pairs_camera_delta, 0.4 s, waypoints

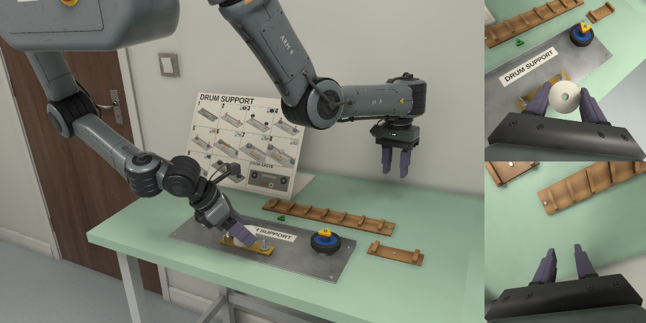R 404 23 1120, 8 92 39, -74 -20 64, 36. L 8 163 977, 64 63 43, 24 37 -90, 55. Base. Camera 608, -8 -92 -39

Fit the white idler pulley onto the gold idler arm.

R: position x=+0 y=+0 z=+0 | L: position x=+42 y=-17 z=+16 rotation rx=+0.8 ry=+12.4 rz=+5.3 grip=-6 | base forward=+0 left=+0 turn_left=+0.0
